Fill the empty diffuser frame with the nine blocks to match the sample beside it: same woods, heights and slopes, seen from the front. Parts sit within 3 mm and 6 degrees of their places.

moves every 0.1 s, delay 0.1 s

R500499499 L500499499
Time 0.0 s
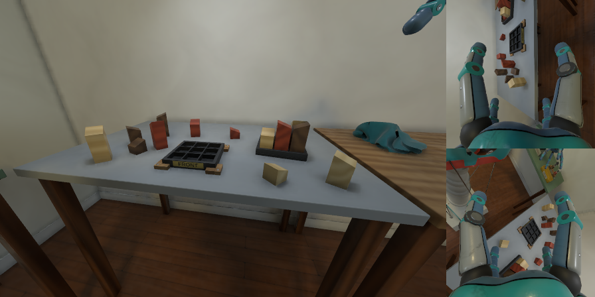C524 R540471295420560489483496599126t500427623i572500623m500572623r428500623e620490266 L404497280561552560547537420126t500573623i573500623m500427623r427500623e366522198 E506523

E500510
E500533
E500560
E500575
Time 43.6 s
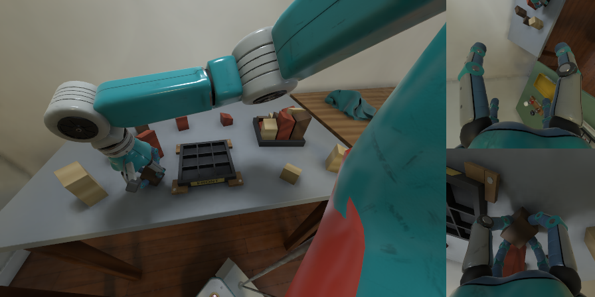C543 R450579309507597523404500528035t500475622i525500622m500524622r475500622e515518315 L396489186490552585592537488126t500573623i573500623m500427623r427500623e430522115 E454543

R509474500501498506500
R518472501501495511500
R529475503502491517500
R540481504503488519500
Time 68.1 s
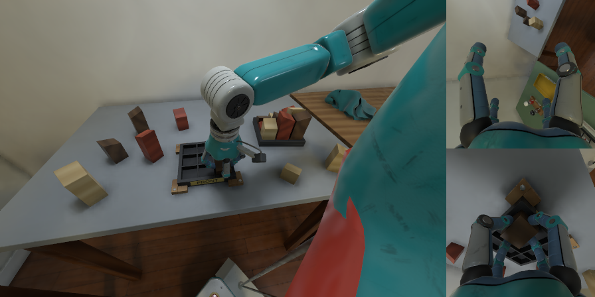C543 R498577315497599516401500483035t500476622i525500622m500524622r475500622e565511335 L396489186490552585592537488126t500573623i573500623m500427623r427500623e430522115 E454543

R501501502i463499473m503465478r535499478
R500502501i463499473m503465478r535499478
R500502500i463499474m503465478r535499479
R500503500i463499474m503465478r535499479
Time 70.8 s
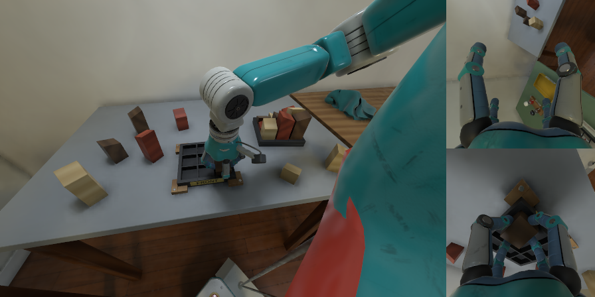C543 R498578314497599517401500483035t500475622i525500622m500524622r475500622e564511334 L396489186490552585592537488126t500573623i573500623m500427623r427500623e430522115 E454543

R499499501i463499473m503466478r535499478
R499501500i463499473m503466478r535499478
R499501500i463499474m503466478r535499479
Ri463499474m503466478r535499479
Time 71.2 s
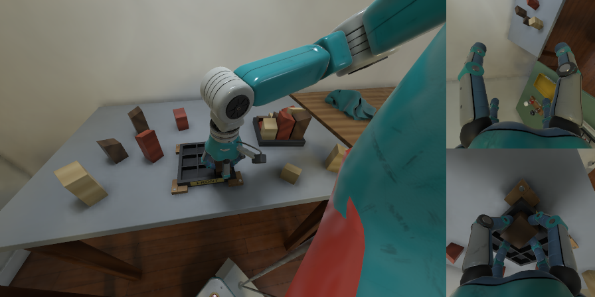C543 R498578315497599517401500483035t500475622i525500622m500524622r475500622e564511334 L396489186490552585592537488126t500573623i573500623m500427623r427500623e430522115 E454543

R499501501i463499474m503466478r535499479
R498500502i463499474m503466478r535499479
Ri463499474m503466478r535498479
R500500501i463499474m503466478r535498479
R500501501i463499473m503466478r535498478
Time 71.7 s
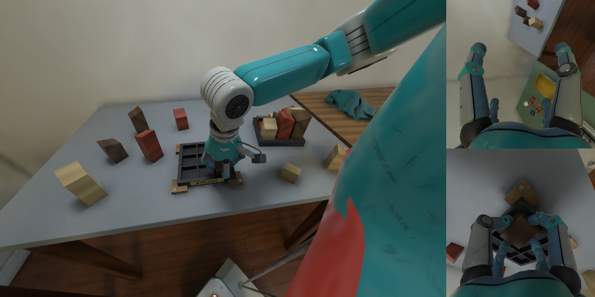C543 R498578315497599517401500483035t500475622i525500622m500524622r475500622e564511334 L396489186490552585592537488126t500573623i573500623m500427623r427500623e430522115 E454543

Ri463499473m503465478r535498478
R500502501i463499474m503465478r535498479
Ri463499474m503465478r535498479
R500501502i463499474m503465478r535498479
R500500504i463499474m503465478r535498479
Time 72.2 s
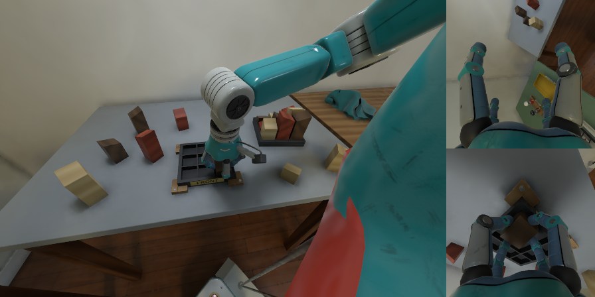C543 R498578315497599517401500483035t500475622i525500622m500524622r475500622e564511335 L396489186490552585592537488126t500573623i573500623m500427623r427500623e430522115 E454543

R500500505i463499474m503465478r535498479
R501499504i463499474m503465478r535498479
R500499503i463499474m503465478r535498479
R500500501i463499474m503465478r535498479
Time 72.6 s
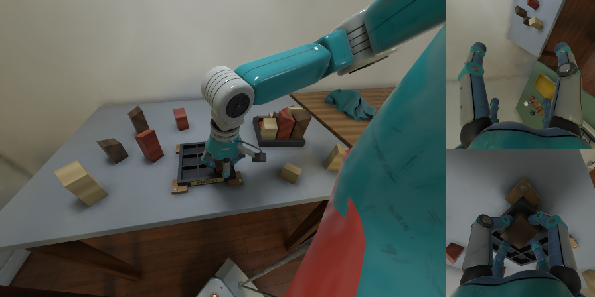C543 R498578315497599516401499483035t500476622i525500622m500524622r475500622e565511335 L396489186490552585592537488126t500573623i573500623m500427623r427500623e430522115 E454543

R500501501i463499474m503465478r535498479
R500502501i463499473m503465478r535498478
R500502501i463499474m503465478r535498479
Ri463499474m503465478r535498479
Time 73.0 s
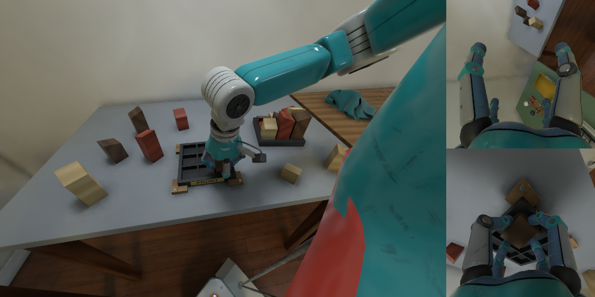C543 R498578315497599517401499483035t500475622i525500622m500524622r475500622e565511335 L396489186490552585592537488126t500573623i573500623m500427623r427500623e430522115 E454543

R501501502i463499474m503465478r535498479
R502500503i463499474m503465478r535498479
R502500503i463499474m503465478r535498479
R503499503i463499474m503465478r535498479
R501499502i463499474m503465478r535498479
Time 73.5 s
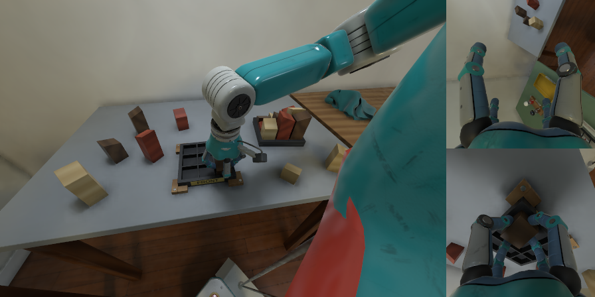C543 R498578315496599516401499483035t500476622i525500622m500524622r475500622e565510335 L396489186490552585592537488126t500573623i573500623m500427623r427500623e430522115 E454543

R500501501i463499474m503465478r535498479
Ri463499473m503465478r535498478
R500501501i463499474m503465478r535498479
R500502501i463499474m503465478r535498479
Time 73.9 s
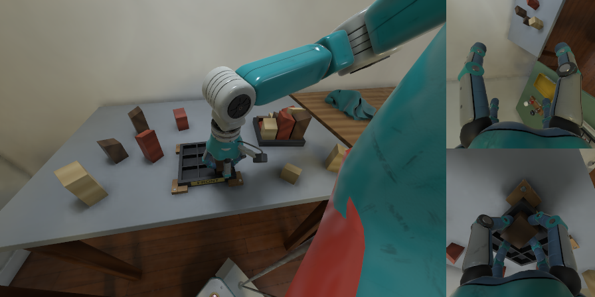C543 R498578315497599517401499483035t500475622i525500622m500524622r475500622e565511335 L396489186490552585592537488126t500573623i573500623m500427623r427500623e430522115 E454543

Ri463499474m503465478r535498479
R502500500i463499474m503465478r535498479
R502500501i463499474m503465478r535498479
R501500501i463499474m503465478r535498479
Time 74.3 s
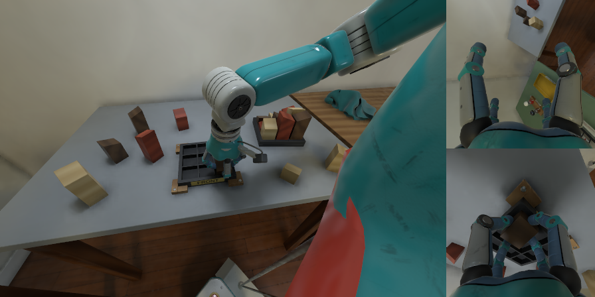C543 R498578315497599517401499483035t500476622i525500622m500524622r475500622e565511335 L396489186490552585592537488126t500573623i573500623m500427623r427500623e430522115 E454543

R501499499i463499474m503465478r535498479
Ri463499474m503465478r535498479
R501499498i463499474m503465478r535498479
R501498498i463499474m503465478r535498479
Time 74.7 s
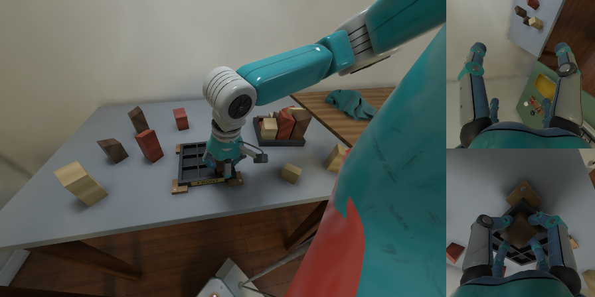C543 R499578315497599517401499483035t500475622i525500622m500524622r475500622e565511334 L396489186490552585592537488126t500573623i573500623m500427623r427500623e430522115 E454543

R500499498i463499473m503465478r535498478
R500501499i463499473m503465478r535498478
R500502499i463499473m503465478r535498478
R500503499i463499474m503465478r535498479
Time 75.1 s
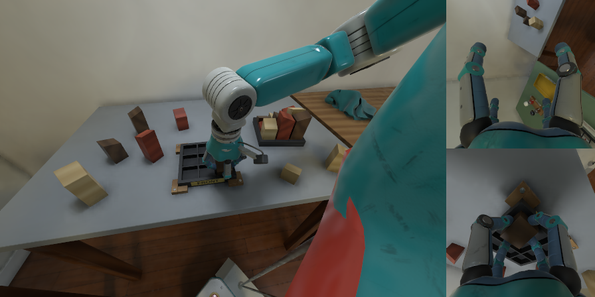C543 R498578314497598517401499483035t500475622i524500622m500524622r475500622e565511334 L396489186490552585592537488126t500573623i573500623m500427623r427500623e430522115 E454543

R500502500i463499474m503465478r535498479
R499501499i463499474m503465478r535498479
R498500499i463499474m503465478r535498479
Ri463499474m503465478r535498479
R497499499i463499474m503466478r535498479
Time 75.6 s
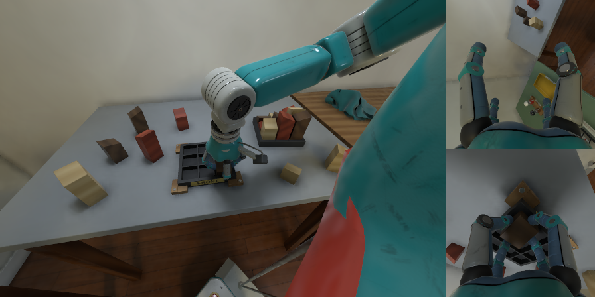C543 R498578314497599517401500483035t500475622i525500622m500524622r475500622e564511334 L396489186490552585592537488126t500573623i573500623m500427623r427500623e430522115 E454543

R496499499i463499474m503466478r535498479
Ri463499474m503465478r535498479
R497498500i463498474m503466478r535498479
Ri463498474m503466478r535498479
R498499500i463498474m503466478r535498479
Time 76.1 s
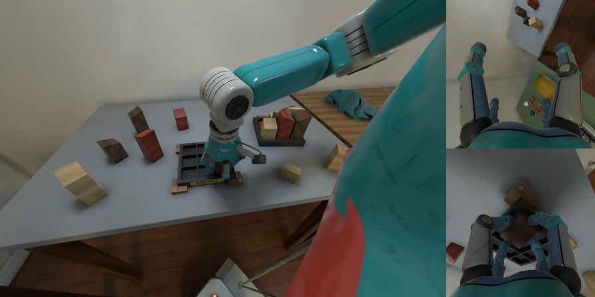C543 R498578314497599517401500483035t500475622i525500622m500524622r475500622e564511334 L396489186490552585592537488126t500573623i573500623m500427623r427500623e430522115 E454543

R499500500i463498474m503466478r535498479
Ri463498474m503466478r535498479
R500501500i463498474m503466478r535498479
R499501501i463498474m503466478r535498479
R498501501i463498474m503465478r535498479
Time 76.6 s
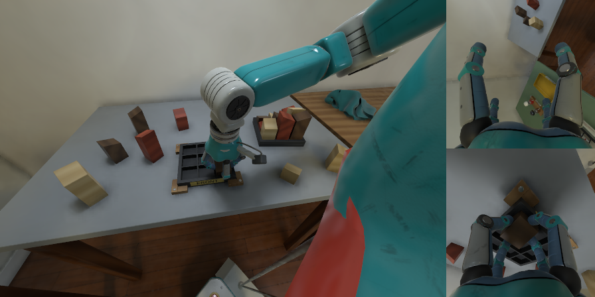C543 R498578314497599517401500483035t500475622i525500622m500524622r475500622e564511334 L396489186490552585592537488126t500573623i573500623m500427623r427500623e430522115 E454543

R496500502i463498474m503465478r535498479
R497499502i463498474m503466478r535498479
R499500501i463498474m503466479r535498479
R500501501i463498474m503466478r535498479
